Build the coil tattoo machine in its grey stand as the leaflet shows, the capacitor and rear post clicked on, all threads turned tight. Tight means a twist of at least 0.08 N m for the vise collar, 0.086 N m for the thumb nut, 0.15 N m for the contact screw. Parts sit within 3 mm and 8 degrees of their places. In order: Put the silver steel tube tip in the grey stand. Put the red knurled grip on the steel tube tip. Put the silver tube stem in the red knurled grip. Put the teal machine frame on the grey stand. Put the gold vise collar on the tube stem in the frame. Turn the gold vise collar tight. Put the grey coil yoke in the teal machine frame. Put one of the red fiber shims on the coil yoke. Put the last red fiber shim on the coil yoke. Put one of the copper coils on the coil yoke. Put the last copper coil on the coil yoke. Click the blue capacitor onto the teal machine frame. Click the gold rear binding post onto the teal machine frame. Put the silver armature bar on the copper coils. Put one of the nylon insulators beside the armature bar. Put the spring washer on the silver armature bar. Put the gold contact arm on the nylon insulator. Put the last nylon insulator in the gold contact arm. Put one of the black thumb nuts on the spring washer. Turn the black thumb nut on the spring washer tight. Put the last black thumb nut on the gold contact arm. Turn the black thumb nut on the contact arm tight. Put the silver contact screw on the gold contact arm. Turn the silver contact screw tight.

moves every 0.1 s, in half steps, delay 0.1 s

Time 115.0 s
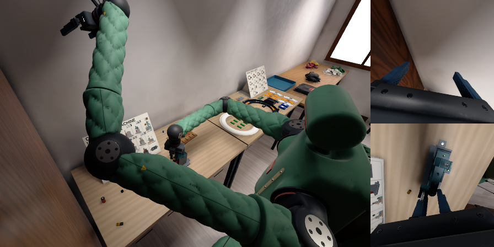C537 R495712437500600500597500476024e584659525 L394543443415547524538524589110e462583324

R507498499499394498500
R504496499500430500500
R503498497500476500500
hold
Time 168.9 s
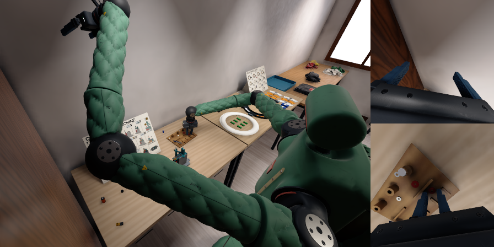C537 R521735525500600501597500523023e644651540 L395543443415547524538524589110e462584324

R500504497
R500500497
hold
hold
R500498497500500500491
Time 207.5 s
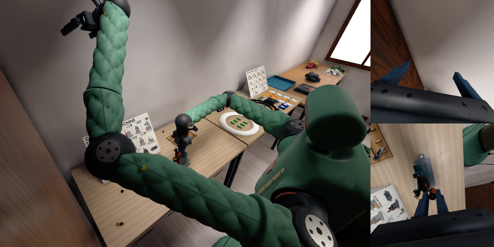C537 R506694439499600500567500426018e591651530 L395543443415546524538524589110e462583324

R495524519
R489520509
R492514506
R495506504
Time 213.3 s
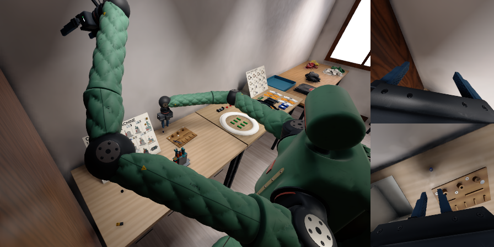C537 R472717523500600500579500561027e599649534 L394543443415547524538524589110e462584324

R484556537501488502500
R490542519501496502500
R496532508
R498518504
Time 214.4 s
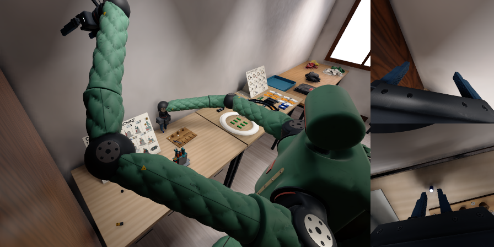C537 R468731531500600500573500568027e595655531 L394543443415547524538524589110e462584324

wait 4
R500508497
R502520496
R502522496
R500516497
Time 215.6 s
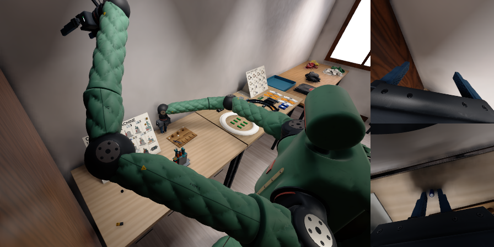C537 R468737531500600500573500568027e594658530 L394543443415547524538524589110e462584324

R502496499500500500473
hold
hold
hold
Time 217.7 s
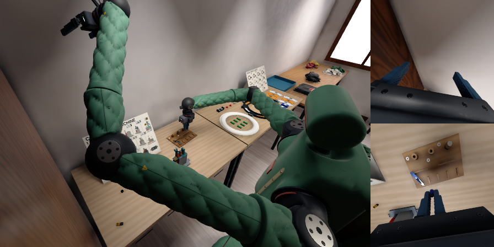C537 R514705503499600500573500569010e634644541 L395543443415547524538524589110e462584324

R544472399e489498499
R535478394e473496499
R528482392
R520490388
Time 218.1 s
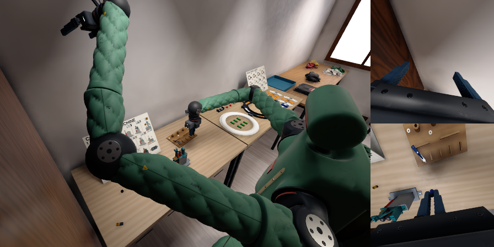C537 R523700481499600501573500569010e635642541 L395543443415547524538524589110e462584324

R507496388
R491506388
R475514394
R461522411
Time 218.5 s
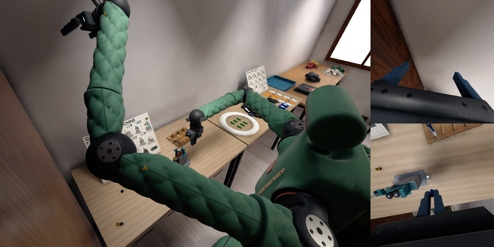C537 R523701458500600500573500569010e622646539 L395543443415547524538524589110e462584324

R454524431e408522472
R455522451
R462518469
R480514485
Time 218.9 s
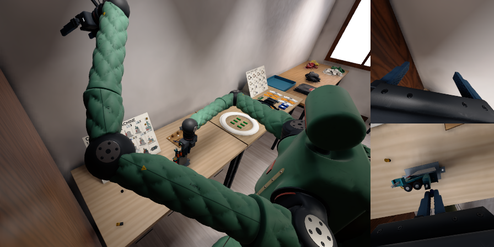C537 R513707444500600500573500569010e603650534 L394543443415547524538524589110e462584324

R495508497
R500504500
hold
R500498497
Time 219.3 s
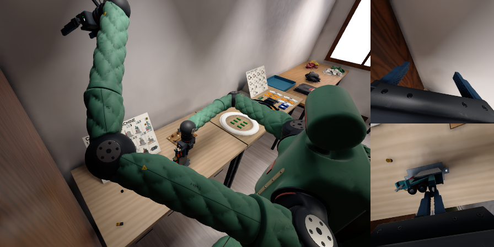C537 R511709444500600500573500569010e600652533 L395543443415546524538524589110e462584324

hold
hold
hold
hold
hold
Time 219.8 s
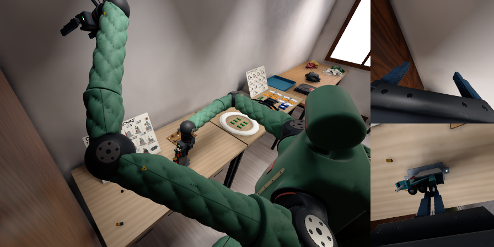C537 R511709444500600500573500569010e600652533 L394543443415547524538524589110e462584324

hold
hold
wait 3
R499498498
R496500501
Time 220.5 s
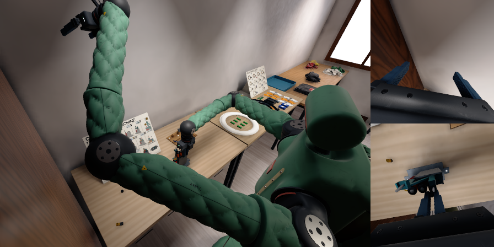C537 R511709444500600500573500569010e600652533 L394543443415547524538524589110e462584324

R496500501501498502500
hold
R500500497
R500504497
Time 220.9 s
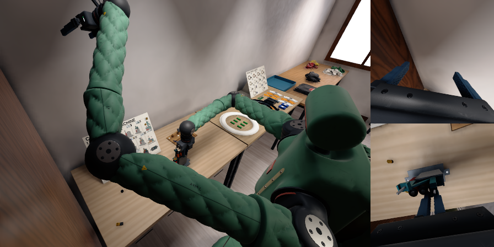C537 R510709444499600500572500569010e600652533 L394543443415547524538524589110e462584324

R500506497
R500508497
R500510497
R500514497
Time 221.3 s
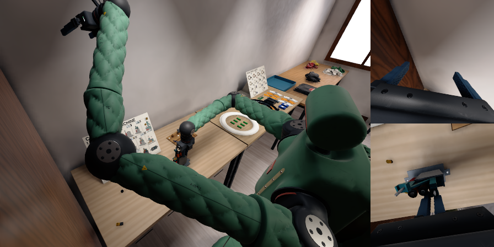C537 R510710444499600500572500569010e600653533 L395543443415546524538524589110e462584324

R500516497
R500516497
R500498497
hold
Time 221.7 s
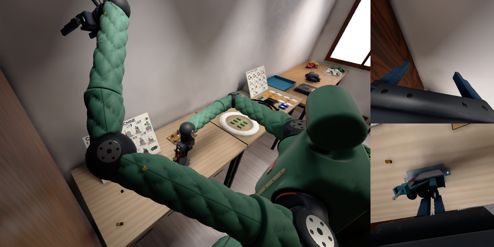C537 R510712444499600501572500569010e600654533 L395543443415546524538524589110e462584324

hold
hold
hold
hold
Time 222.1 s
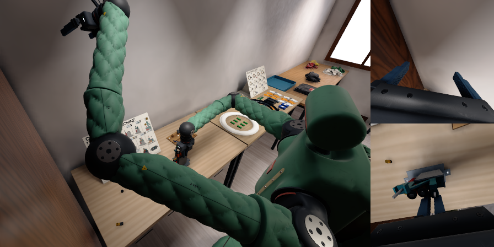C537 R510712444499600500572500569010e600654533 L394543443415547524538524589110e462584324

R500498497500500500510
R500498497500500500507
hold
hold
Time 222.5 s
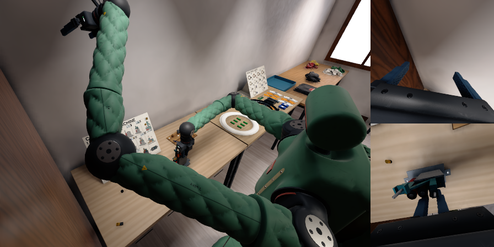C537 R510712444499600500572500569017e600654533 L394543443415547524538524589110e462584324

R503496497
hold
hold
hold
hold
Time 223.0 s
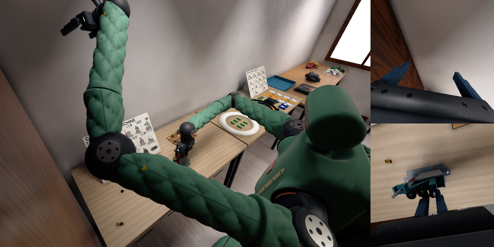C537 R510712444499600500572500569017e600654533 L394543443415547524538524589110e462584324

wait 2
R503490495
R504484492
R504476492
R503474495
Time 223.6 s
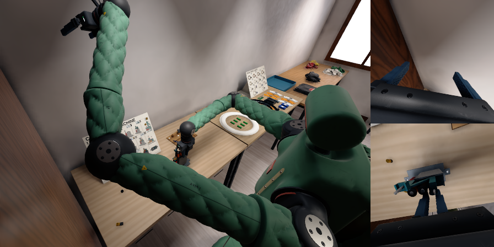C537 R511709444499600500572501569017e599653533 L395543443415547524538524589110e462584324

R503478495
R504482489
R495482465500498500500
R480482441500492500500
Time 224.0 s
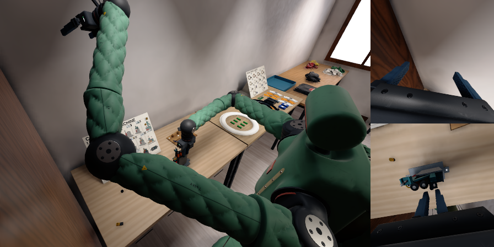C537 R511705442499600500572501569017e599652533 L395543443415547524538524589110e462584324

R453488433502482499500
R428498440502474499511
R413514457500468500500
R410526478500468500500
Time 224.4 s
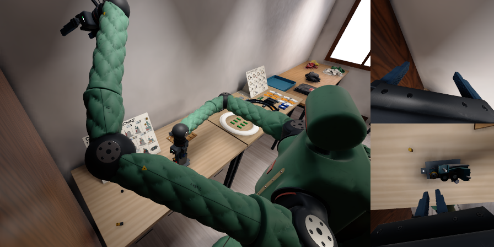C537 R499705429500600501560500580017e582652526 L394543443415547524538524589110e462584324

R412538497500468500500
R416550512500468500500
R428560526498472501500 L505496496
R437566534500476503500
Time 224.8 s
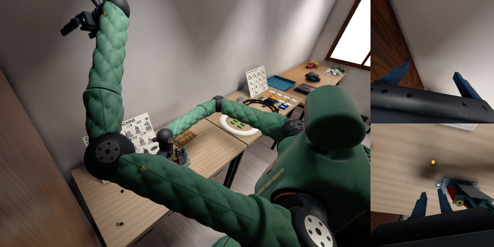C537 R480714430501600500540500592028e570655518 L394543443415547524538524589110e462584324

R454564538501484502500
R471552534501492502500
R484542528501496502500
R494528521
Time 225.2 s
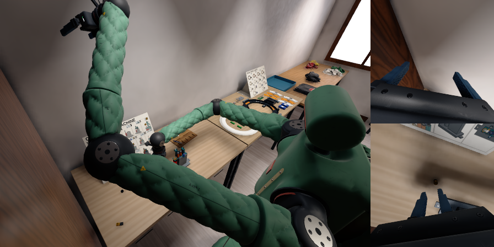C537 R470728437501600500530500595028e568660516 L394543443415547524538524589110e462584324

R499514511
R499506506
hold
hold
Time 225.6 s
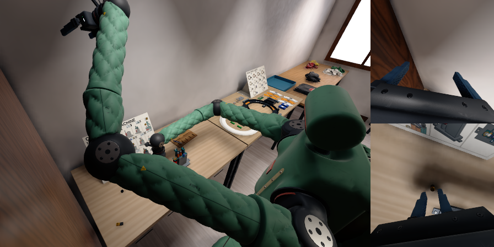C537 R469731440500600500529500596028e569662516 L395543443415547524538524589110e462584324

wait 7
R502498499
hold
hold
R502496499
hold
hold
hold
hold
R503508500
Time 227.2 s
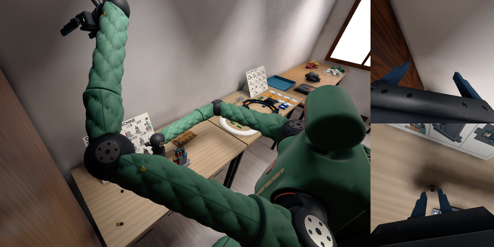C537 R469731440500600500529500596028e569662516 L394543443415547524538524589110e462584324

R504518502
R503518500
R502514499
R500510497
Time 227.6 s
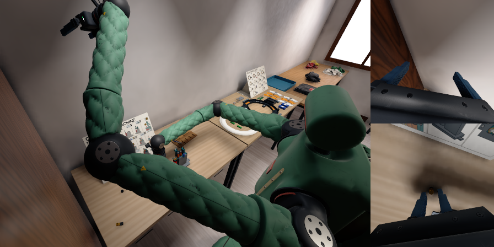C537 R470735440500600500529500596028e570663516 L394543443415547524538524589110e462584324

R500504497
R503500497
R503498497500500500472
hold
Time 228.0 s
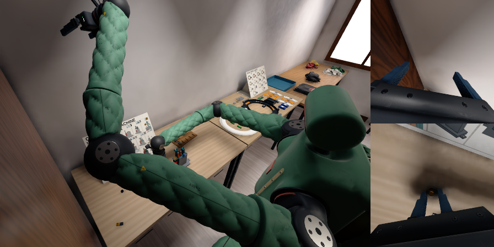C537 R470737440500600500529500596028e570664516 L394543443415547524538524589110e462584324

hold
hold
hold
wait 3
R502486499
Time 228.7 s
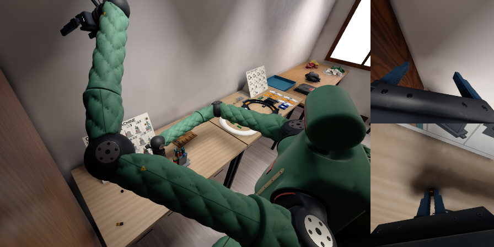C537 R470737440500600500529500596011e570664516 L394543443415547524538524589110e462584324

R501470502
R503452513500498500500
R506436526500496500500e505468512
R513424538500488500500e518460522
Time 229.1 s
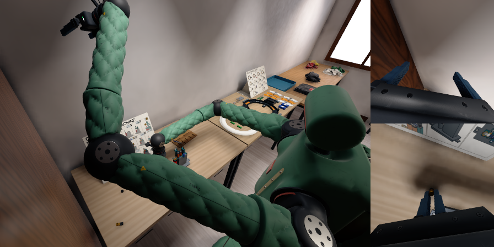C537 R470731442500600500529500596011e570661517 L394543443415547524538524589110e462584324

R525412547500480500500e527456527
R538414546499474498500e538458531
R547418544499472498500
R560424541502468499500
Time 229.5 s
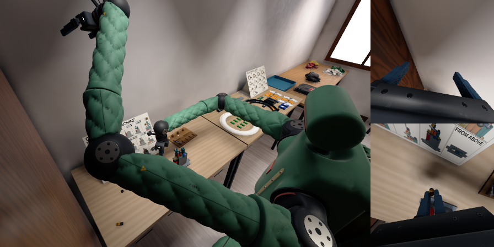C537 R475714451500600500515500599011e578651524 L394543443415547524538524589110e462584324

R570432538502466499500
R578442532500466500500
R587454524499464498500
R595470512500464497500
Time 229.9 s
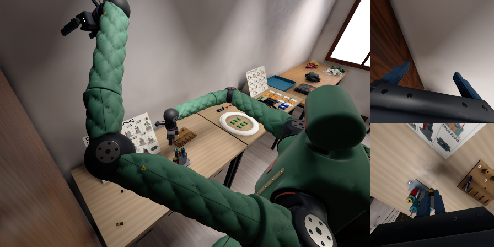C537 R489699460499600500490500600011e594643532 L395543443415546524538524589110e462584324

R596490497502466499500
R583514478500472500500
R563532464499480498500
R538536461
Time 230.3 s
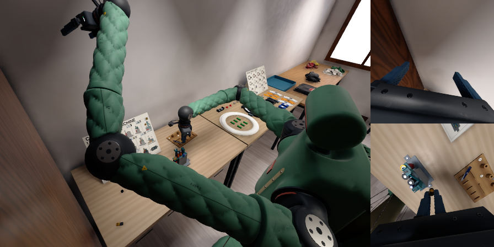C537 R509697461499600500466500594011e609641537 L395543443415546524538524589110e462584324

R518534465e485516494
R502530477
R497526490
R498518494
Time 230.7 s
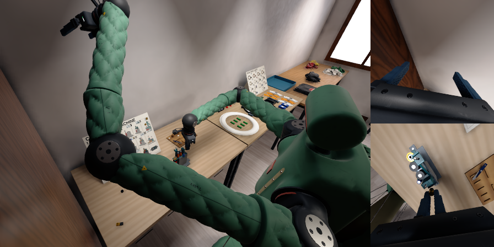C537 R514705454500600500462500592011e609645537 L394543443415547524538524589110e462584324

R499510496
hold
hold
hold
